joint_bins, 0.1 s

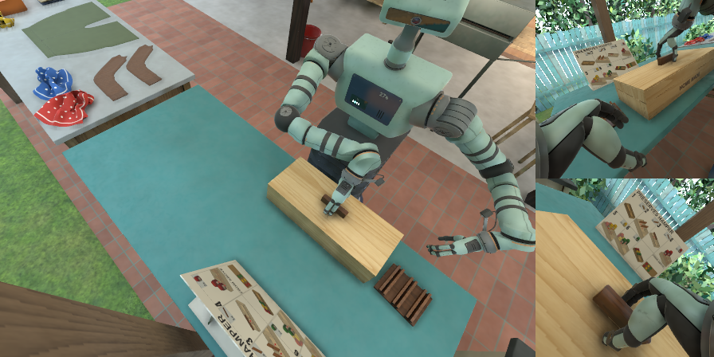R joints 82 7 -71 95 79 -127 142, 428 132 894, 1 1 -100, 100 -1 1, 51, tips 13 7 105, 18 69 105, 4 70 105. L joints -26 48 40 109 131 -90 3, 279 455 868, -6 -51 -86, -97 24 -8, 52, tips 12 -7 105, 18 -72 105, 4 -72 105. Torso joints 219. Base. Camera 906 194 1646, -44 -33 -83, -68 73 7

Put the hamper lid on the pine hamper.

128 128 128 129 128 128 128 140 128 127 128 128 130 128 128 129 128 128 128 128 128 128 128 128 170 128 129 128 128 127 128 128 127 128 128 128 128 128
